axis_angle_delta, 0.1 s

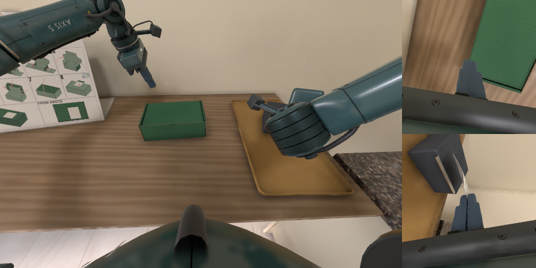R 403 -270 1054, 71 -61 -36, 36 -13 93, 0. L 598 145 1054, 22 -22 -95, -97 -11 -19, 0. Base. Camera 112 -4 1260, 73 -3 -68, -5 -100 0

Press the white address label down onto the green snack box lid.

right position: 0.0 0.0 0.0; gripper: 0.0
left position: 0.0 0.0 0.0
base: 0.0 0.0 0.0
